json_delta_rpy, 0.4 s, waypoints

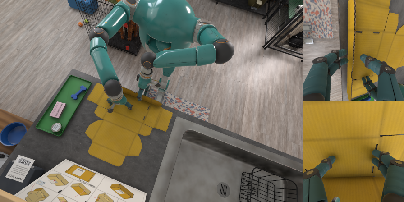R 608 -44 18, -8 0 -100, 1 -100 0, 90, tips 0 -54 146, 12 53 147, -12 53 146. L 525 45 57, 31 1 -95, 95 1 31, 30, tips 0 25 145, 12 -24 147, -12 -21 146. Base. Camera 862 175 829, -39 -8 -92, -37 92 8

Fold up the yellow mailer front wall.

{"right": {"position": {"x": -0.4, "y": -0.1, "z": -0.4}, "rotation": {"roll": -1.7, "pitch": 0.9, "yaw": -0.1}, "grip": 0.74, "thumb": {"thumb_x": 0.0, "thumb_y": -2.4, "thumb_z": 0.9}, "index": {"index_x": 0.0, "index_y": -1.2, "index_z": 0.7}, "middle": {"middle_x": 0.0, "middle_y": 0.7, "middle_z": 0.4}}, "left": {"position": {"x": -10.7, "y": -0.6, "z": -7.0}, "rotation": {"roll": -0.3, "pitch": 5.9, "yaw": 0.0}, "grip": 0.25, "thumb": {"thumb_x": 0.0, "thumb_y": 0.2, "thumb_z": 0.0}, "index": {"index_x": 0.0, "index_y": -0.3, "index_z": -0.4}, "middle": {"middle_x": 0.0, "middle_y": -2.5, "middle_z": 0.4}}, "base": {"forward": 0.1, "left": -0.2, "turn_left": 0.0}}
